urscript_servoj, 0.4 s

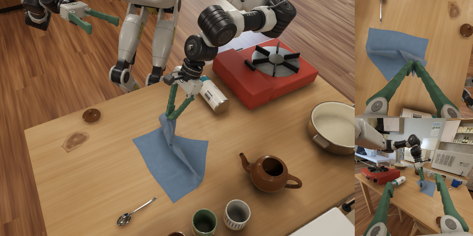R joints 49 25 -26 142 -50 -19 -138, 413 40 996, 27 96 -7, 92 -24 30, 124. L joints 91 59 -47 109 -81 -13 -90, 609 357 835, 34 -26 -90, -63 -78 -1, 2. Torso joints 317. Camera 1180 557 1559, -60 -19 -78, -30 95 0
servoj([0.8608, 0.4347, -0.4619, 2.4857, -0.8700, -0.3333, -2.4153]) # right
rq_move(0) # right
servoj([1.5865, 1.0351, -0.8219, 1.8988, -1.4195, -0.2349, -1.5702]) # left
rq_move(251) # left
set_torso([0.317])

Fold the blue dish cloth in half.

servoj([0.8586, 0.4351, -0.4616, 2.4840, -0.8694, -0.3315, -2.4181]) # right
servoj([1.7300, 1.0165, -1.0330, 1.8799, -1.4247, -0.2158, -1.5024]) # left
rq_move(248) # left
set_torso([0.318])
